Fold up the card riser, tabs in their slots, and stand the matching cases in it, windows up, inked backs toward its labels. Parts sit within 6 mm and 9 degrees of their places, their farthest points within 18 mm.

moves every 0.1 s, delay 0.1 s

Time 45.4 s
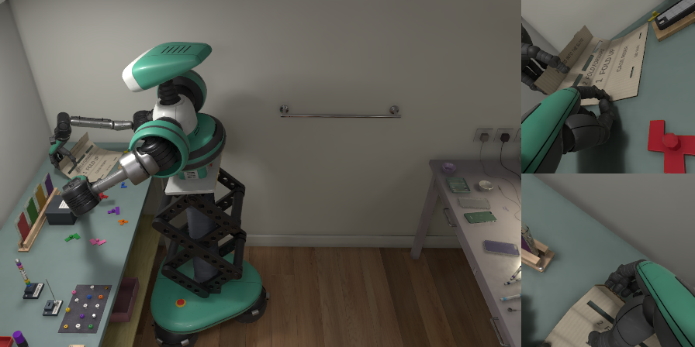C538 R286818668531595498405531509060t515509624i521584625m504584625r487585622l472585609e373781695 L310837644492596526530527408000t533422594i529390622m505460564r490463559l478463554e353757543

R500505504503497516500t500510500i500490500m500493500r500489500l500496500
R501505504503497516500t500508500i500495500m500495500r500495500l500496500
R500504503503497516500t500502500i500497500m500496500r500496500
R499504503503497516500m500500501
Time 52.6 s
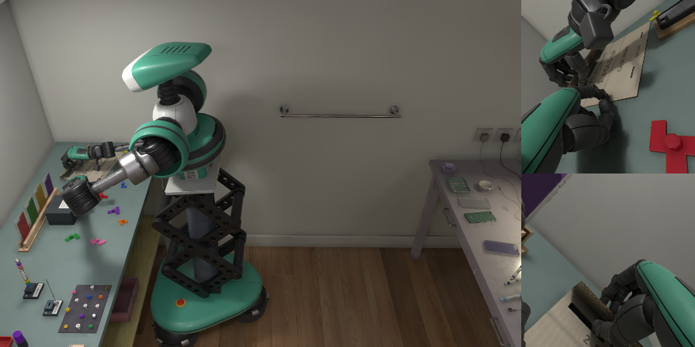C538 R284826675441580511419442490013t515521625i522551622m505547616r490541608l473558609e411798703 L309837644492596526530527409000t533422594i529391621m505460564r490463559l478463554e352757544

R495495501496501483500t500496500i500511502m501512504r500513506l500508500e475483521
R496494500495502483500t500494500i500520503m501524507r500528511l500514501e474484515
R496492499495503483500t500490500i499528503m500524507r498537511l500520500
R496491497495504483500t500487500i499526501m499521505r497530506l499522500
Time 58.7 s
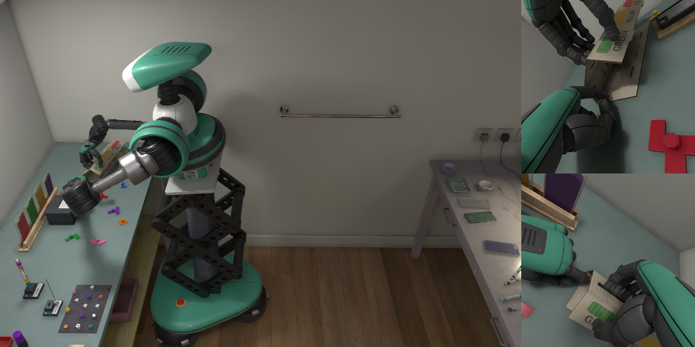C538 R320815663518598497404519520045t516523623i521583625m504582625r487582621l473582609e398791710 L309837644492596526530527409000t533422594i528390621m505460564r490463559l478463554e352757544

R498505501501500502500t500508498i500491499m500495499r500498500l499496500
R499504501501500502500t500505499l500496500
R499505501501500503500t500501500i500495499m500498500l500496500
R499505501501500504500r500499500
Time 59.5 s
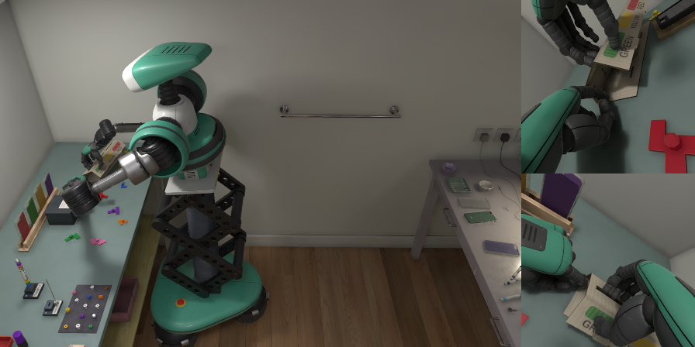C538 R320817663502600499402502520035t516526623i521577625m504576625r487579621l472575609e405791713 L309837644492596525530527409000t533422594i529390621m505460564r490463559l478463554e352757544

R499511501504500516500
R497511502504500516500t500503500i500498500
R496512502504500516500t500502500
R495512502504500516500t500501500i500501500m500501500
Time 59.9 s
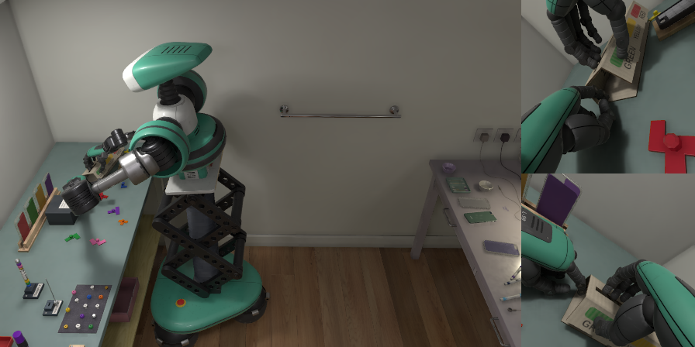C538 R320820663479598504404478520034t515525624i521574625m504575625r487578621l472574609e413792716 L309837644492596525530527409000t533422594i528390621m505460564r490463559l478463554e352757544

R495511502503500514500t499500500e512499503
R495510502502500510500
R495508502502500507500t500499500
Ri500501500
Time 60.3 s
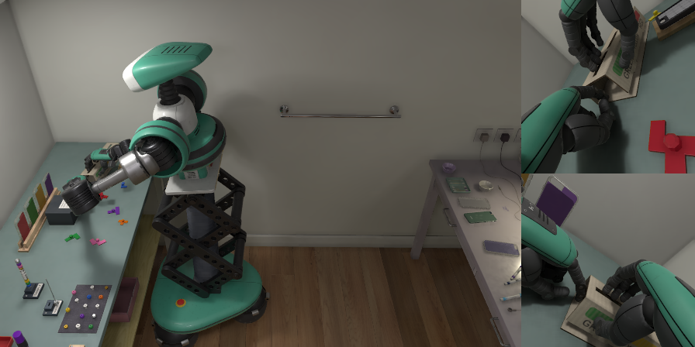C538 R318823663460591508411459519035t515525624i521575625m504575624r487578621l472574609e419792717 L309837644492596525530527409000t533422594i528390621m505460564r490463559l478463554e352757544

Li498513505
Rm500501501
Rt500502500i499498500
R497504502500500500500t500503500 Li498512504
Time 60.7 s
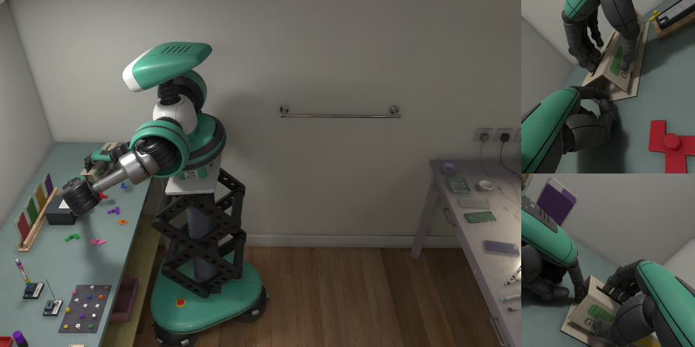C538 R318823663457590509412456518037t515524624i521577625m504576625r487578621l472574609e420792717 L309837644491596525530527409000t533422594i529390622m505460564r490463559l478463554e352757544

R497505502500500501500i500497500 Li498513504
R497506502501500502500t500501500i500498500
R498507502502500504500t501500500
R498507501501500505500t500499500i500499500
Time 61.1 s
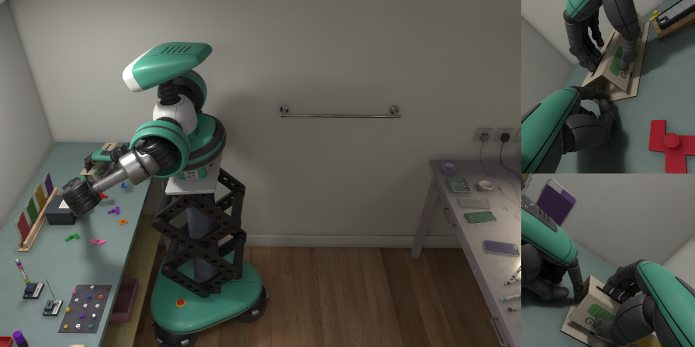C538 R318823663455589509413454518037t515525624i521577625m504576625r487578621l472574609e420792717 L309837644491596526530527409000t533422594i529390622m505460564r490463559l478463554e352757544

R498508501501500506500 Li498513503
R498508502502500506500
R497509502502500506500 Li498512503
R497509502502500506500t500501500i500497500 Li498513503
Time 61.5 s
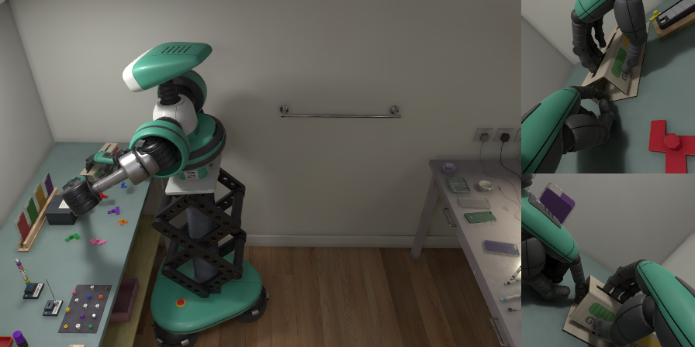C538 R318825663447584511418446517038t515524624i521578625m504576625r487578621l472574609e423792716 L309837644492596526530527409000t533422594i529390621m505460564r490463559l478463554e352757544

R497508502502500505500t500502500
R497508502501500505500m500499500 Li498514504
R496507502501500504500 Li498515504
R496506501501500502500
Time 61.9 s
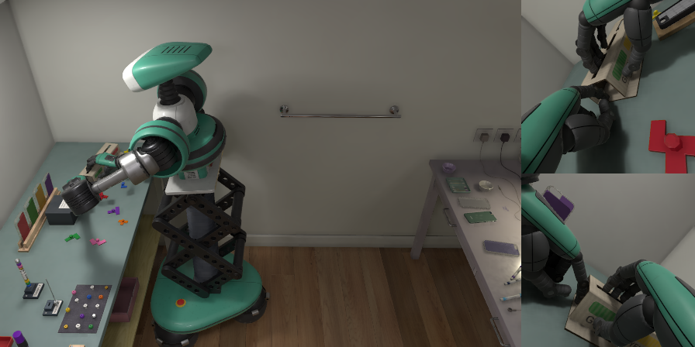C538 R318826663439578512423438516038t515524624i521578626m504576625r487578621l472574609e425793715 L309837644492596525531527409000t533422594i529390621m505460564r490463559l478463554e352757544

Rt500501500
R496505502 Li498515504
Li498516504
hold
R498501501500500500500 Li498516505
hold
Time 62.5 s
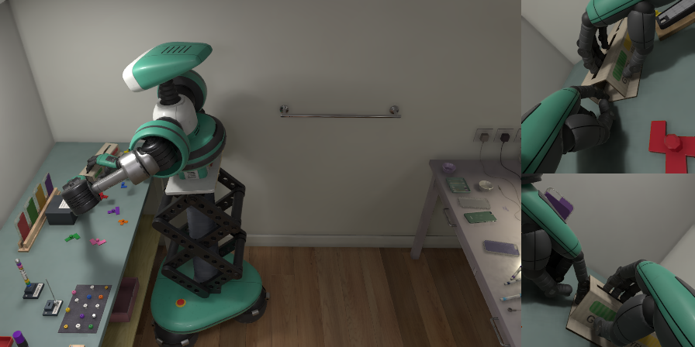C538 R318826663437577513425436516038t515525624i521579626m504576626r487578621l472574609e425793715 L309837644492596525531527409000t533422594i529391621m505460564r490463559l478463554e352757544

hold
Ri500499500 Li497514505
hold
R499501500 Li497514504
Li497513504
Ri500498499l500499500
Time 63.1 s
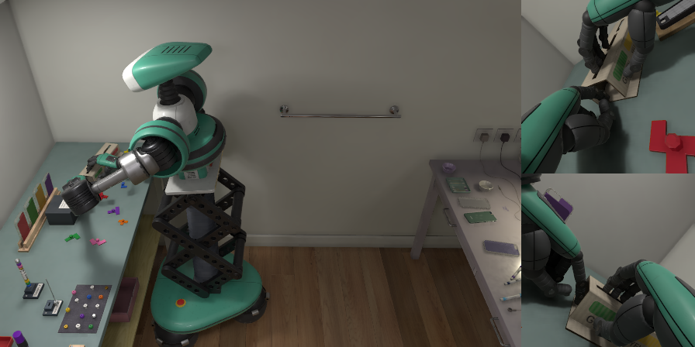C538 R318826663437577513425436516037t515525624i521577626m504577626r487578621l472574609e425793715 L309837644492596526530527409000t533422594i529390622m505460564r490463559l478463554e352757544

hold
Ri500499500 L499511498
Ri500500501m500499500l500501500 L499510498i498512503
Rt500499500i500501501m500501500r500501500l500502500 L498507499
Rt500498500i500502500m500502500r500502500l500503500 L498504500i498512503
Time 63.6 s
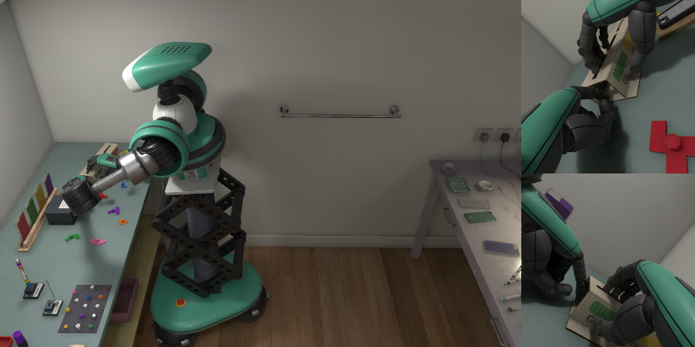C538 R318826663437577513425436516037t515525624i521577626m504577626r487578621l473573609e425793715 L309837644492596525530527409000t533422594i529391622m505460564r490463559l478463554e352757544

Rt500497500i500503500m500503500r500503500l500503500 L498500500
Rt500497500i500504500m500503500r500503500l500503500 L498496499
R498500501t500491500i500508500m500505500r500505500l500508500 L500493496i498508502
R498500502i500509500m500502500r500503500l500506500 L503489488i499507502
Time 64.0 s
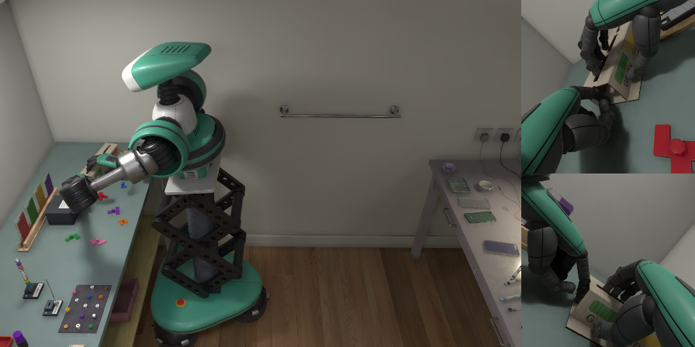C538 R318826663437577513425436516042t515522624i521578626m504580626r487581621l473577609e425793715 L309835644493597523531524408000t533422594i528396623m505460564r490463559l478463554e351755544

R499499501t500493500i500504499r500501500l500504500 L506482481i500499500
R501494500i500498499r500498500 L507471479i502491498e504477475
R502486499i500496500l500501500 L510465477500499500500i502490497
R503478499 L516466471502498501500i502492497
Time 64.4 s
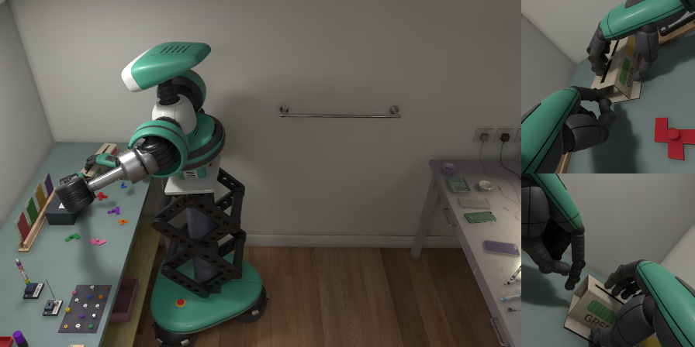C538 R317825663437577513425436516055t515513624i521584625m504582626r487583621l473583609e425793715 L311827637492597522531523408000t533422594i527398624m505460564r490463559l478463554e352748536

R501471499500499499500 L522472464505496502500
R498465497499498497500i500499500 L527481458508494503500
R493464495496496495500e486494509 L531489454509493503500
R487467493493493492500 L531496452509492504500
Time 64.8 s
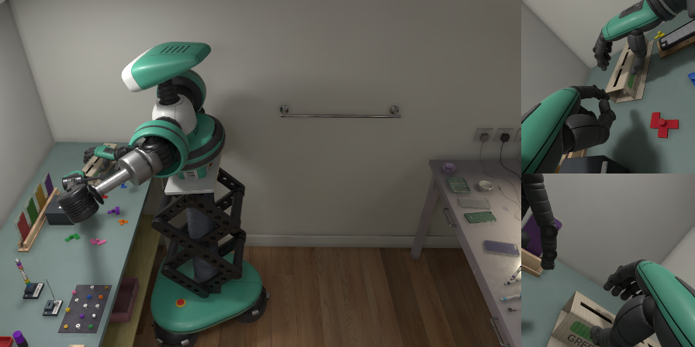C538 R318813663439578511423438515054t515513624i521582625m504582626r487582621l473584609e424791717 L319815622488595528535530411000t533422594i529390621m505460564r490463559l478463554e364743517

R483470492491490489500 L529501452509492504500
R482472491490489488500 L527506451509493504500
R482474490489489489500 L524508455508493503500
R482477487489489489500 L518508466506495502500
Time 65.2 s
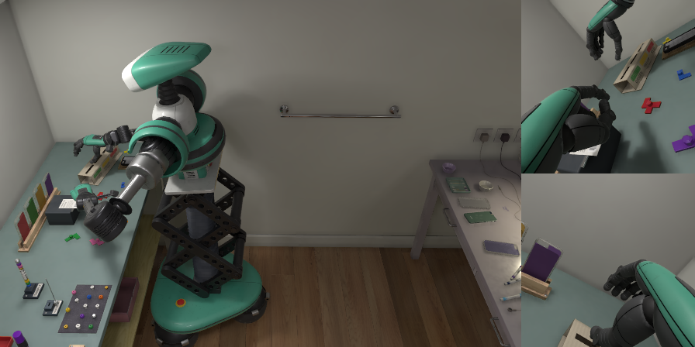C538 R311800659450587494413451511054t515513624i521581625m504582626r487582621l473584609e414788721 L331814602478590538543544421000t533422594i529390621m505460564r490463559l478463554e390743500

R481480484490489488500 L511506478504497502500
R479484480490490488500 L504503490
R477488475489490489500
R476493469489489489500
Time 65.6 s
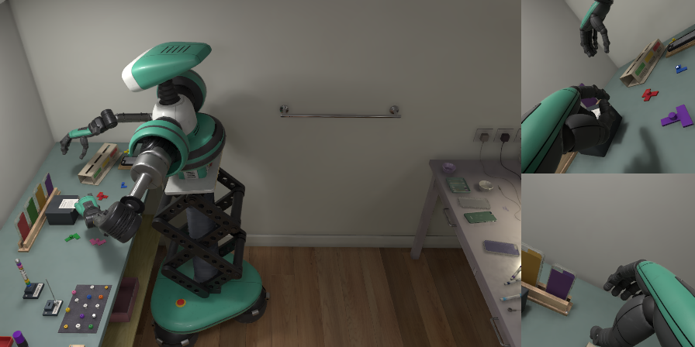C538 R303792651468591474405468503054t515513624i521581625m504582626r487582621l473584609e399784720 L336816591473586543545550426000t533422594i529390621m505460564r490463558l478463554e400740497

R475497465490489489500
R475500463490490489500
R477501465491491490500
R482501473493493492500
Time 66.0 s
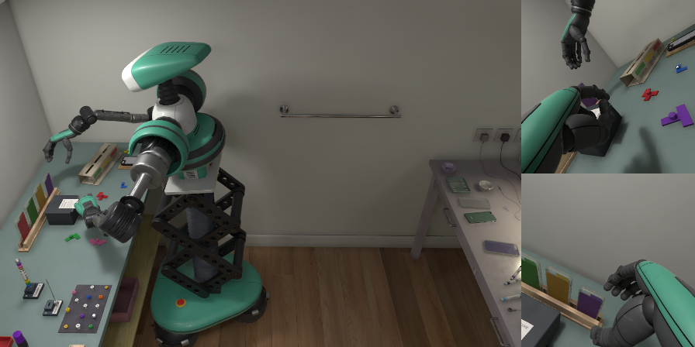C538 R293790636489590457402484491054t515513624i521581625m504582626r487582621l473584609e384782710 L336816591473587543545550426000t533422594i529390621m505460564r490463558l478463554e399740497

R489501483495496495500
R496502493
R500501499499500500500
R500501500
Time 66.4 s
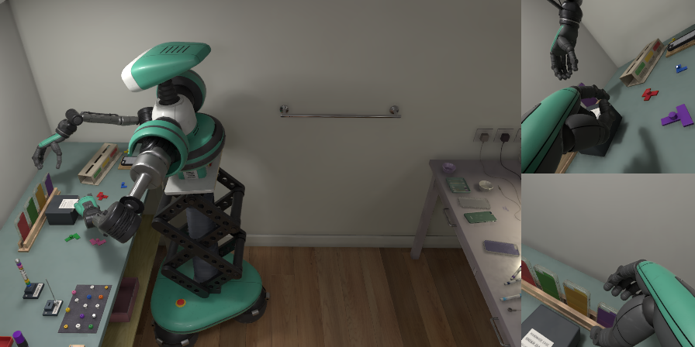C538 R288790628500587450402491485054t515513624i521581625m504582626r487582621l473584609e377781704 L336817591474587543545550426000t533422594i529390621m505460564r490463558l478463554e399740497

hold
hold
hold
hold
R502499501
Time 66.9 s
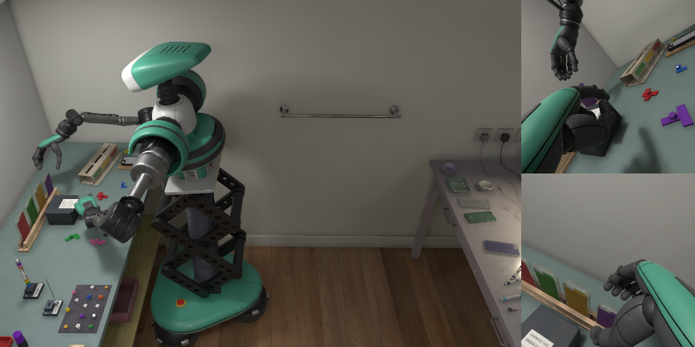C538 R288790628499587450402491485054t515513624i521581625m504582626r487582621l473584609e377781704 L336817591474587543545550426000t533422594i529390621m505460564r490463558l478463554e399740497

hold
hold
hold
B500502500
R500500500 B499510500
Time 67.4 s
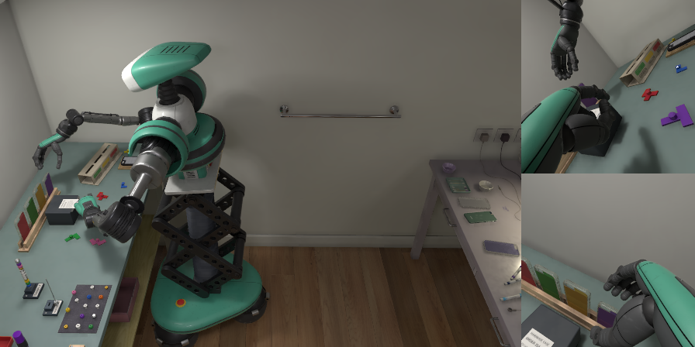C538 R289790628499587450402491485054t515513624i521581625m504582626r487582621l473584609e377781704 L336816591474587543545550426000t533422594i529390621m505460564r490463558l478463554e399740497

B498521500
L501500497 B496533500
B495541500
B495544500
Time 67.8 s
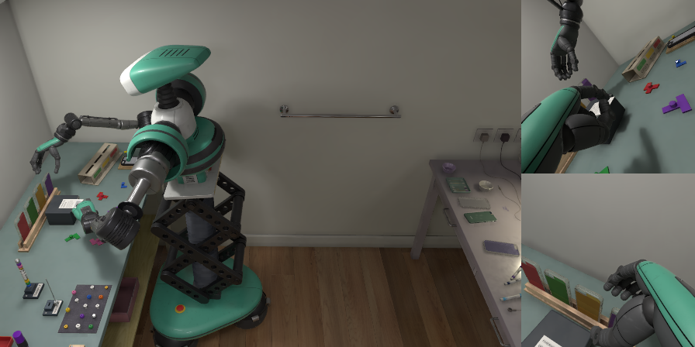C538 R289790618499586450402491485054t515513624i521581625m504582626r487582621l473584609e378781696 L336816581474587542545550426000t533422594i529390621m505460564r490463558l478463554e400740488

B495542500
B496536500
B497527500
B498516500
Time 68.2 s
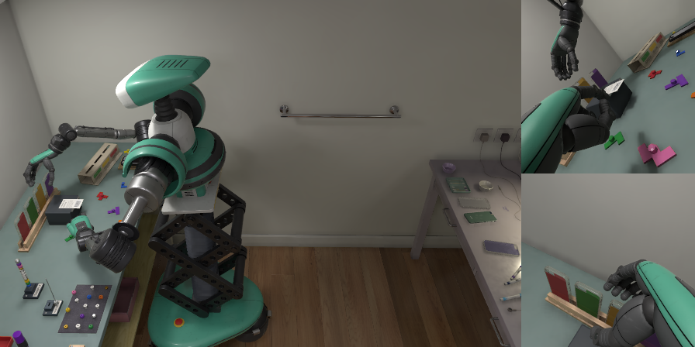C538 R290790600499587450402491485054t515513624i521581625m504582626r487582621l473584609e379781677 L337817563473586543545550427000t533422594i529390621m505460564r490463558l478463554e401740470

hold
hold
hold
hold
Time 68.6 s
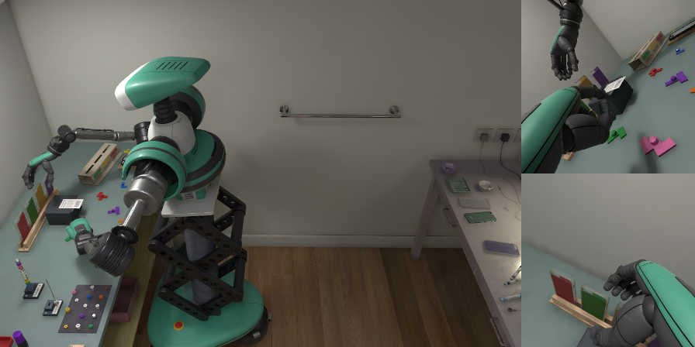C538 R290790598499587450402491485054t515513624i521581625m504582626r487582621l473584609e379781673 L338816561473587543545550426000t533422594i529390621m505460564r490463558l478463554e401740466

hold
hold
hold
hold
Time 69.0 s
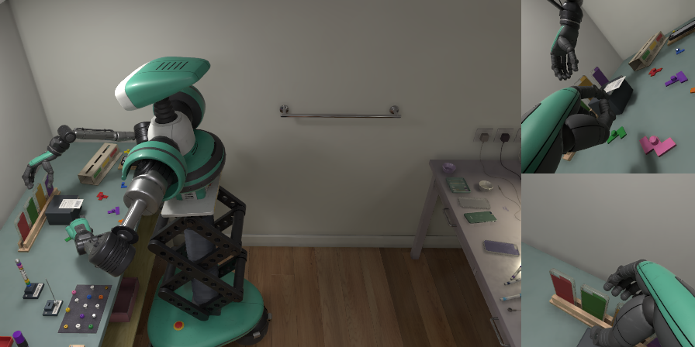C538 R290790598499587450402491485054t515513624i521581625m504582626r487582621l473584609e379781674 L338817561474586543545550426000t533422594i529390621m505460564r490463558l478463554e401740466

R495500493t500502500i500498500m500497499r500498500l500499500
R488501483t500508500i500492500m500491499r500492500l500493500
R480504472t500512500i500488500m500488500r500488500l500489500
R475509467t500503500i500498500m500499500r500494500l500494500
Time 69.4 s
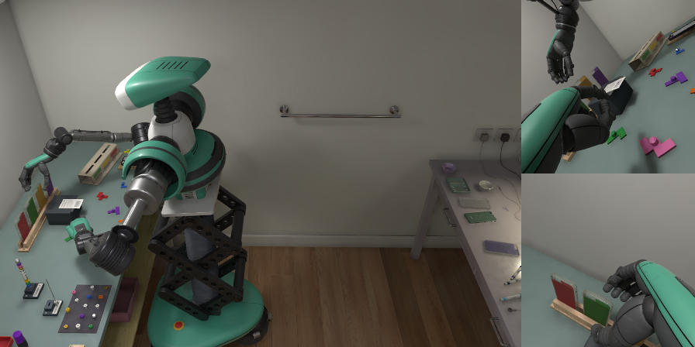C538 R287791593500587450402491485043t515518624i521576625m504576625r487577622l473579609e377780670 L338816561473587542545550426000t533422594i529390621m505460564r490463558l478463554e401740466

R482520476t501513498i500494499m500497499r500495500l500494500
R492530489t500501500i500496500m500496500r500497500l500498500
R498532497t500502500m500496500l500497500
R500526500t500499500i500499500m500501500
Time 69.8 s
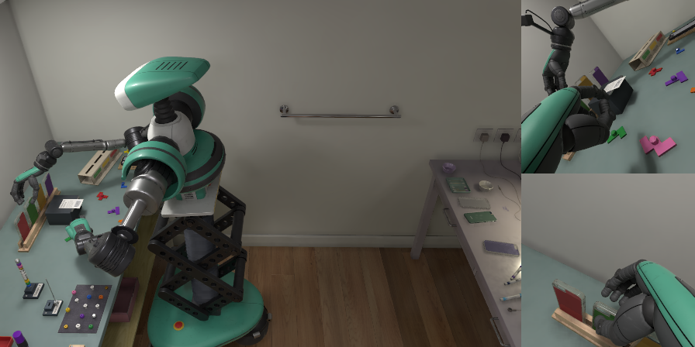C538 R280800584500587450402491485029t515526624i521569625m504570625r487570622l473572609e372780661 L338817561474587543545550426000t533422594i529390621m505460564r490463558l478463554e401740466

R500518501t501514497i500494498m500498499
R500511500t500500501i499500500m500498500
R500504500t500502500i500498500m500498500
Rt499493502i500503501m500500501
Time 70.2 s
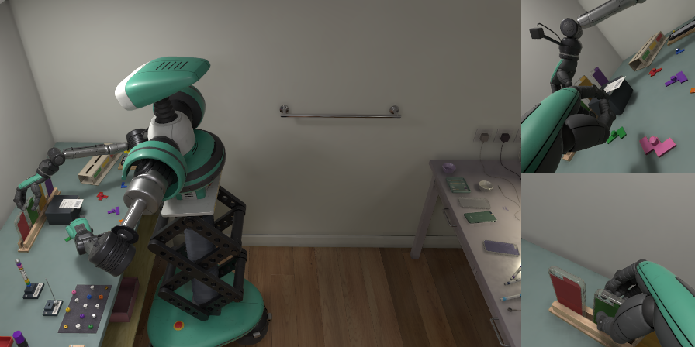C538 R280807584499587450402491485022t515530623i521566625m504569625r487569621l473571609e374782660 L338816561474587543545550426000t533422594i529390621m505460564r490463558l478463554e401740466

hold
hold
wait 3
R500499499
hold
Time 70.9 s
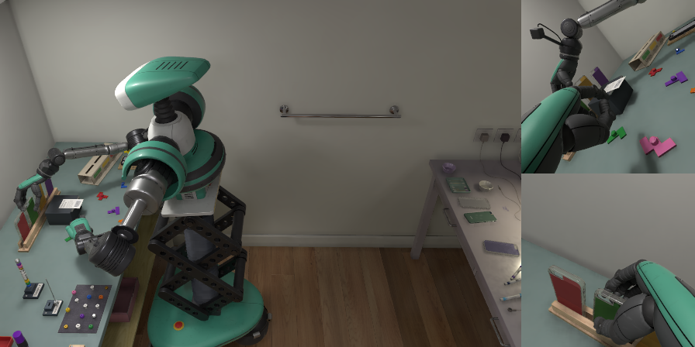C538 R280807585499587450402491485028t514526625i521568625m504569625r487569621l473571609e374782660 L338816561474587543545550426000t533422594i529390621m505460564r490463558l478463554e401740466

hold
hold
Rt501507500i500495500m500495500r500495500l500495500
hold
Rt500506500i500495500m500494500r500495500l500495500
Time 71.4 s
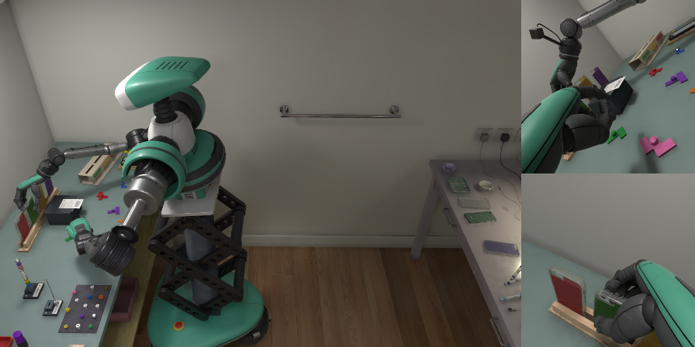C538 R280807584499587450402491485022t515529625i521566625m504566626r487566622l473569609e374782660 L338816561474587543545550426000t533422594i529390621m505460564r490463558l478463554e401740466

Rt500506500i500495500m500494500r500495500l500495500
Rt500505500i500495500m500494500r500495500l500495500
Rt500506500i500495500m500494500r500495500l500494500
Rt500506500i500495500m500494500r500495500l500494500
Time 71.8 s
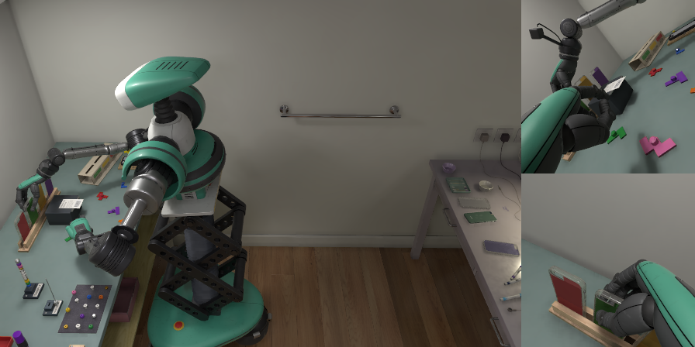C538 R280807584499587450402491485008t515536625i521559625m504559626r487560622l473562610e374782660 L338816561474587543545550426000t533422594i529390621m505460564r490463558l478463554e401740466

Rt500506500i500495500m500494500r500495500l500494500
Ri500494500m500494500r500495500l500494500
Rt500502499i500497500m500499499r500494500l500495500
Rt500508496i500497498m500499498r500494500l500495500
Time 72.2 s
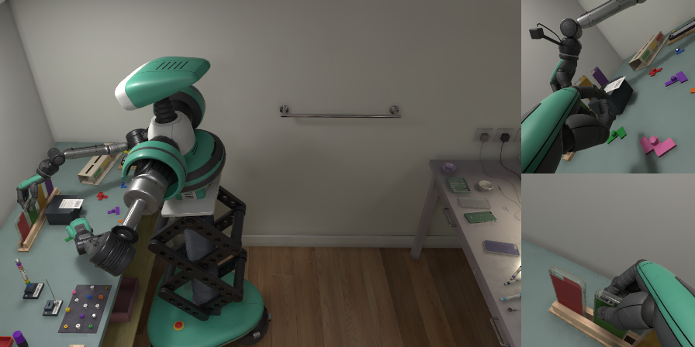C538 R280807584499587450402491485000t515540625i521555626m504552626r487554622l473554610e374782660 L338816561474587543545550426000t533422594i529390621m505460564r490463558l478463554e401740466

Rt501515494i499494497m500498498
Rt502519492i499492496m500496498
Rt502517493r501497499l500498499
Rm501496498
Rt501516494i500491497
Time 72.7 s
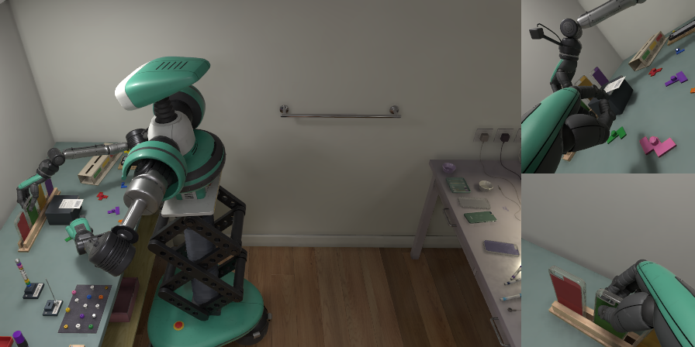C538 R280807584499587450402491485000t515542624i521555625m504552625r488549622l473551610e374782660 L338816561474587543545550426000t533422594i529390621m505460564r490463558l478463554e401740466

hold
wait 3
R500497500
R500492500
R500482500
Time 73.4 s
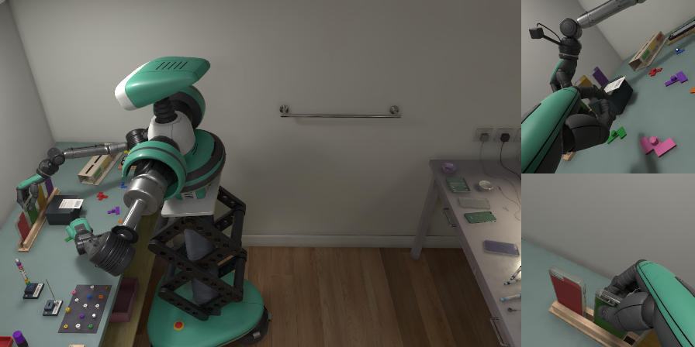C538 R280806584499587450402491485000t515542624i521554625m504552625r488549622l473551609e374782660 L338816561474587543545550426000t533422594i529390621m505460564r490463558l478463554e401740466

R501471501
R505463504
R512459508
R521467518500501500500
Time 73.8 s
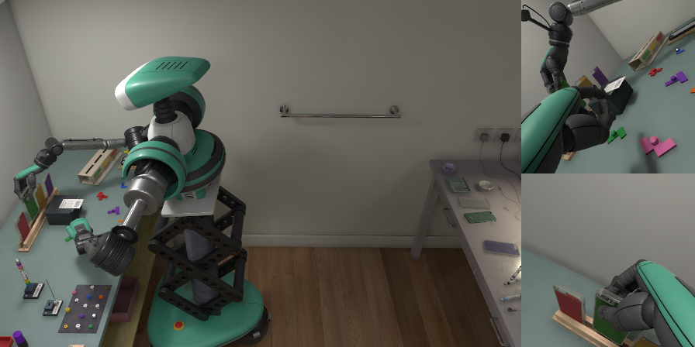C538 R282793585499587450402490485000t516542624i522555626m504552625r488548622l473551609e372779661 L338816561474587543545550426000t533422594i529390621m505460564r490463558l478463554e401740466

R529483531e518506533
R530497541500502500500e526508539
R523501548500503501500
R518501550500503501500
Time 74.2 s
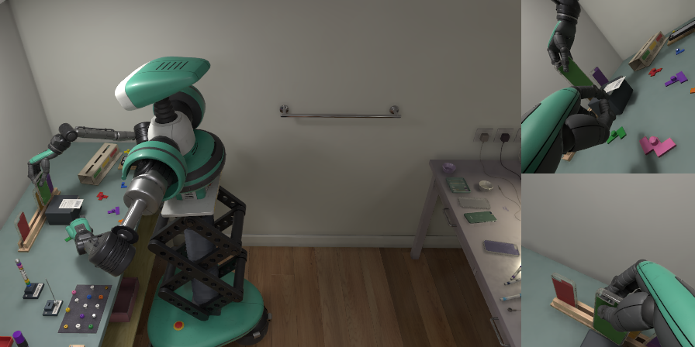C538 R293787599497587450401489488000t516542624i522555626m504552625r488548622l473550609e379781673 L338816561474587543545550426000t533422594i529390621m505460564r490463558l478463554e401740466

R516501551500503501500
R516501551500503501500
R516501551501503501500
R516501551501503501500
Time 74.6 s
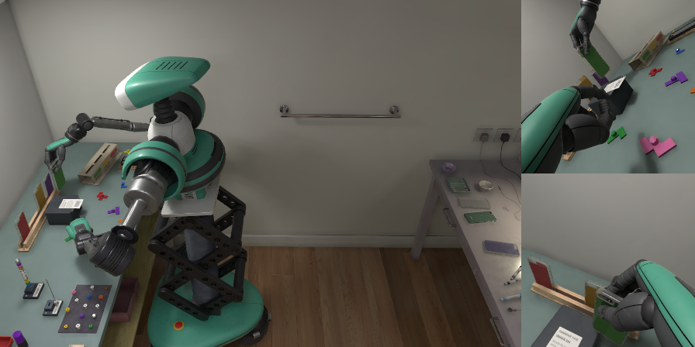C538 R300787621492586450401487494000t516542624i522555626m504552625r488548622l473550609e392781688 L338816561474587543545550426000t533422594i529390621m505460564r490463558l478463554e401740466

R516500551500503501500i499490496m500497499l501500500
R516500551500503500500
R515500550500503500500
R515501549500503501500
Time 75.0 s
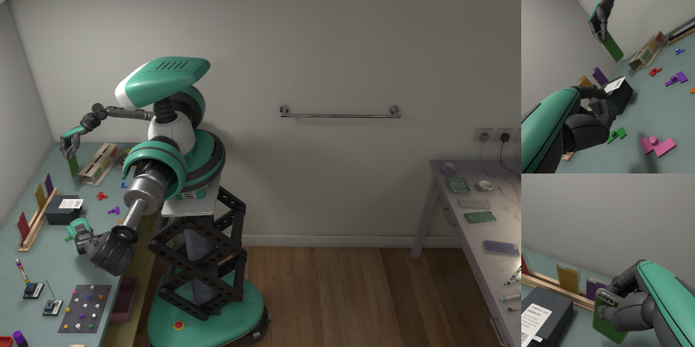C538 R307787644489586451401486498000t516542624i522555626m504552625r488548622l474551609e408776702 L338816561474587543545550426000t533422594i529390621m505460564r490463558l478463554e401740466

R515501549501503501500
R512506541501503501500
R507516525
R502520512
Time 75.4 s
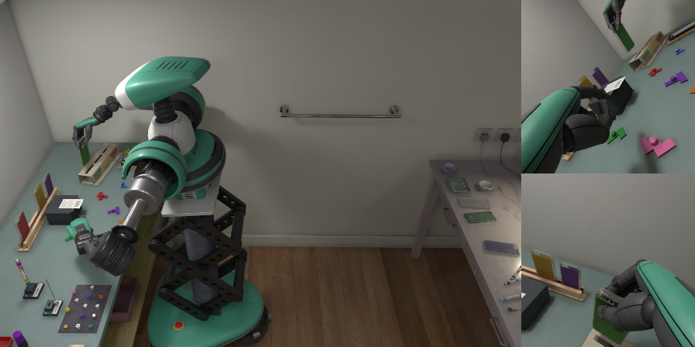C538 R312789662485586452401484503000t516542624i522555626m504552625r488548622l474551609e422769709 L338816561473586543545550426000t533422594i529390621m505460564r490463558l478463554e401740466

R499516504
R499510500
hold
Rt501516494l499500500
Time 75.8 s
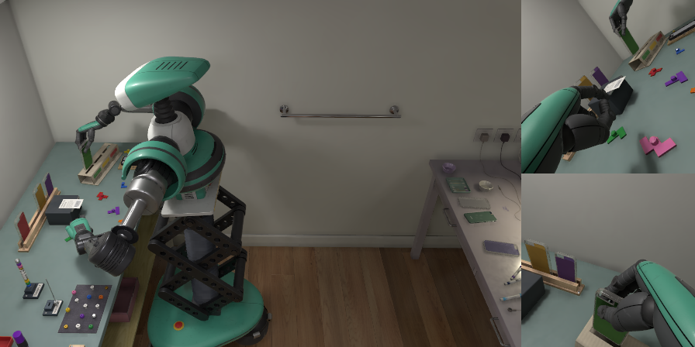C538 R312796664485586452401484503000t516542624i522555626m504552625r488548622l474551609e424770708 L338817561474587543545550426000t533422594i529390621m505460564r490463558l478463554e401740466

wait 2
R501500500
R501500501499499500500
R502501501
R502503501499499500500
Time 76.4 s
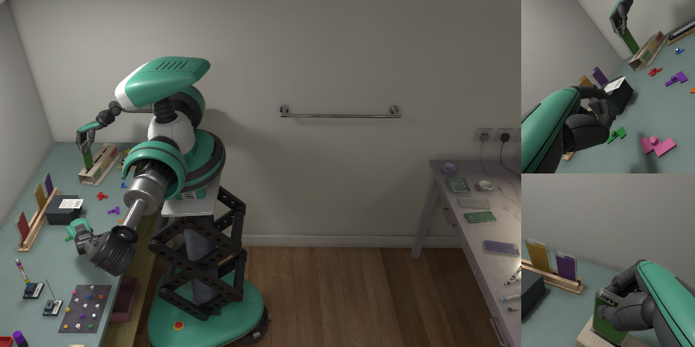C538 R312796664485586451401484502000t516542624i522555626m504552625r488548622l473551609e425770708 L338816561474587543545550426000t533422594i529390621m505460564r490463558l478463554e401740466

R501504500
R500504500500499500500
R500504500
R500503500
